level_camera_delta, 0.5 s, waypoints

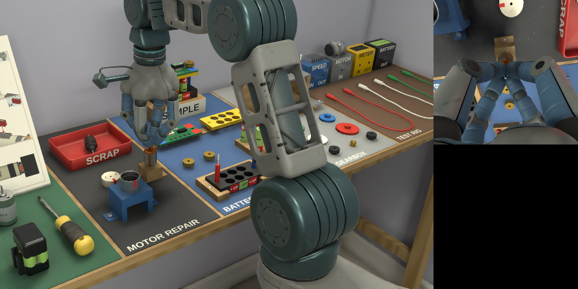R -105 543 976, 0 100 0, 28 0 96, 6, tips 0 -12 158, 13 0 157, 0 12 158, -13 0 158. Base. Camera 639, 2 49 87, 100 -5 0

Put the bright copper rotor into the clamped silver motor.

R500500500500500500494t500510497i490500496m500488495r511500495
